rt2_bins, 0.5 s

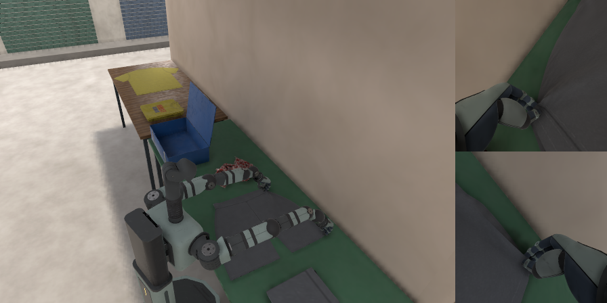R 715 -420 16, -1 0 -100, 96 -29 -1, 0, tips 14 39 102, 18 50 105, 3 48 104, -10 45 102. L 727 12 15, -1 1 -100, -96 29 1, 1, tips 13 -36 102, 16 -50 105, 4 -49 104, -10 -45 103. Base. Camera -409 -800 1330, 56 57 -59, 72 -69 2

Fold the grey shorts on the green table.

0 118 131 178 128 128 128 255 128 129 128 128 127 128 128 127 128 128 127 128 122 130 155 128 128 128 255 128 128 128 128 128 128 128 128 128 128 128 128 128 128 128
